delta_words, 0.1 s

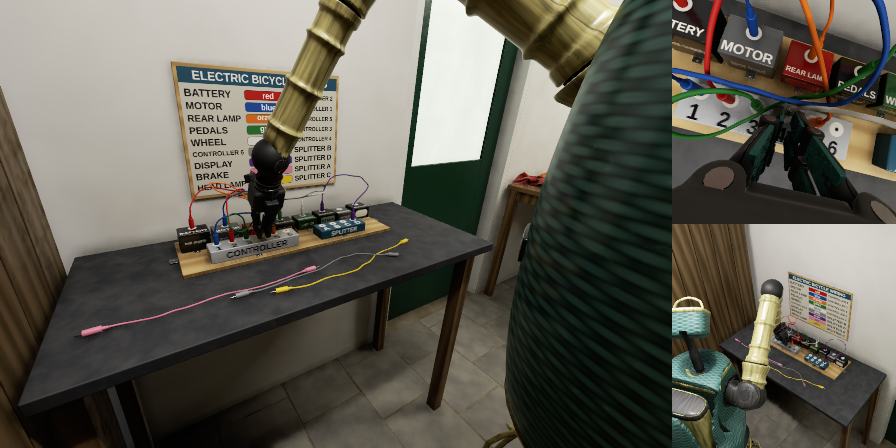R -196 327 771, -22 91 35, 85 1 52, 12. Base. Camera 408, 1 37 93, 100 -3 0

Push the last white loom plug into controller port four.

R right 1 down 6 tipnear 4 tipright 2 close 11 B500500500
